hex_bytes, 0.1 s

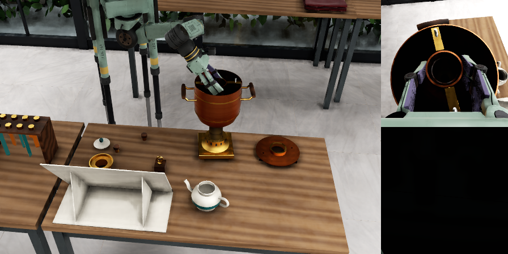R 104 901 1340, 64 76 -14, -22 1 -98, 65. Base. Camera 1243, 0 64 77, 100 0 0

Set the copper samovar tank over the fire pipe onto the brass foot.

793805880800800800889800800800
